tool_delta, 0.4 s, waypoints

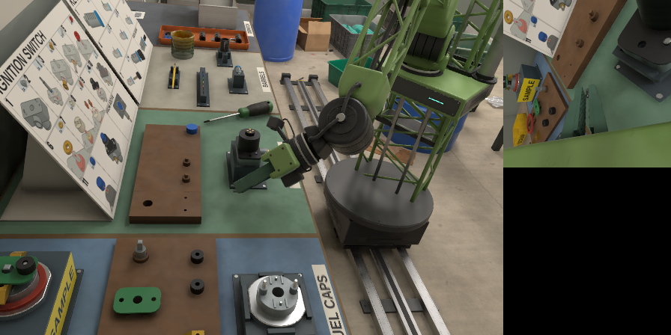R 24 519 626, -78 63 -8, 36 54 76, 8. Base. Camera 559, 6 59 80, 99 -11 0

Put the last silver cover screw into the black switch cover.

R519509488485519598493 B500500500
